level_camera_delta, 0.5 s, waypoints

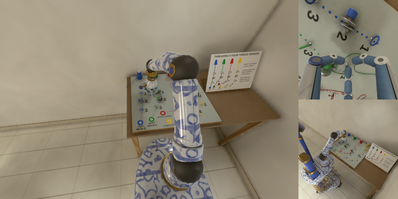R 14 633 568, -1 100 0, -10 -1 100, 20, tips 0 -18 133, 16 9 132, -16 9 132. Base. Head -6 51. Camera 1456, 0 78 62, 100 0 0

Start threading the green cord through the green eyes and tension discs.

R524509505499529500501t500499500i500500500m500501500 B500500500 E501500
